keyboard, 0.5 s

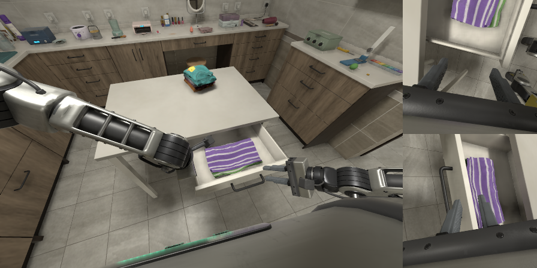R 245 476 189, -63 68 38, -23 -63 75, 30. L -42 438 213, 9 94 33, 26 30 -92, 75. Base. Head -12 52. Camera 1343, 0 79 62, 100 0 0

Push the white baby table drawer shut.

R> a8 f15 s24 i7 j3 L> a53 r16 s18 k3 j1 z14
